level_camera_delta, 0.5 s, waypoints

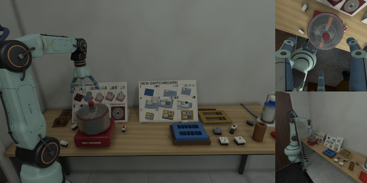R -314 378 880, -1 100 -3, 97 0 -24, 142, tips 0 -82 147, 71 41 147, -71 41 146. Base. Camera 724, -2 41 91, 100 5 0

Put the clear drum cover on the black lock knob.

done
